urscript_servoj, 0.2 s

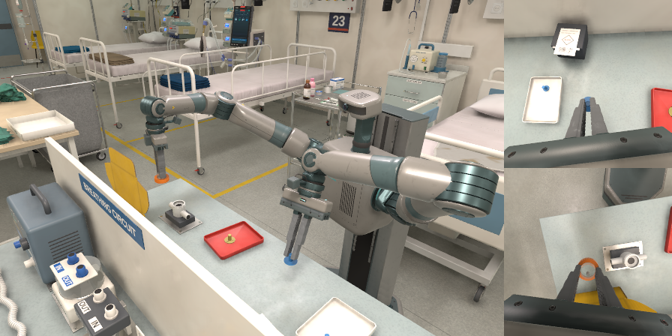R joints -55 138 64 68 -66 99 -153, 676 -409 147, 0 0 -100, 9 100 0, 35. L joints 138 40 -111 127 -79 84 101, 518 212 132, 40 16 -91, 36 -93 -1, 11. Torso joints 463. Base. Camera 996 791 755, -47 -77 -44, -86 52 1
servoj([-0.9546, 2.4082, 1.1240, 1.1886, -1.1585, 1.7234, -2.6673]) # right
rq_move(186) # right
servoj([2.4170, 0.6990, -1.9457, 2.2235, -1.3792, 1.4629, 1.7697]) # left
rq_move(234) # left
set_torso([0.463])
set_base([0.000, 0.000, 0.0000])

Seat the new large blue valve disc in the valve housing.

servoj([-0.9544, 2.4086, 1.1242, 1.1879, -1.1578, 1.7244, -2.6679]) # right
rq_move(197) # right
servoj([2.3632, 0.5809, -1.8958, 2.1562, -1.3948, 1.3960, 1.6931]) # left
rq_move(240) # left
set_base([0.000, 0.000, -0.0001])
